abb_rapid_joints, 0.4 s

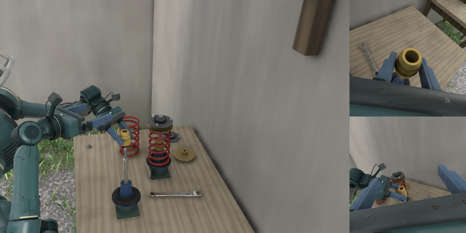R joints 67 62 -13 137 -108 66 32, 406 -183 517, 84 54 -7, 55 -83 11, 110. L joints 68 14 -46 105 -125 80 20, 512 -62 330, 50 -64 -58, -78 -62 1, 43. Torso joints 301. Base. Camera 362 -1066 1005, 27 83 -49, 96 -28 6
T_ROB_R: MoveAbsJ [66.7,61.9,-13.0,137.0,-107.7,66.5,31.9], vmax, fine, tool0;
T_ROB_R: g_MoveTo 110.0;
T_ROB_L: MoveAbsJ [68.3,14.1,-45.7,105.3,-125.5,80.0,19.7], vmax, fine, tool0;
T_ROB_L: g_MoveTo 42.6;
Set_torso [300.8];
Set_base [0.0,0.0,0.0];

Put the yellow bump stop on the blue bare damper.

T_ROB_R: MoveAbsJ [66.4,62.0,-12.9,137.1,-107.7,66.3,31.8], vmax, fine, tool0;
T_ROB_L: MoveAbsJ [68.0,13.0,-45.9,104.6,-126.5,79.6,19.6], vmax, fine, tool0;
T_ROB_L: g_MoveTo 36.8;
Set_base [0.0,0.1,0.0];
